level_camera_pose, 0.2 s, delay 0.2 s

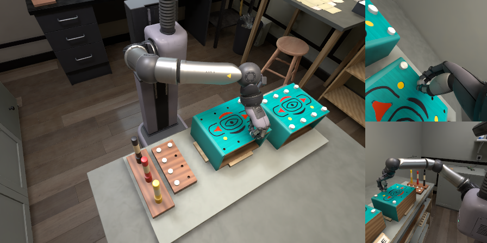R 262 547 373, -1 100 0, 50 1 -87, 10, tips 12 28 105, 20 51 106, 5 51 106, -8 35 48. Base. Camera 708, 4 80 60, 100 -4 0
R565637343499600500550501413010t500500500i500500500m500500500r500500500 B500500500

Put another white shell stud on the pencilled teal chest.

R565638343499600500550501413000t501508498i500497499m500495498
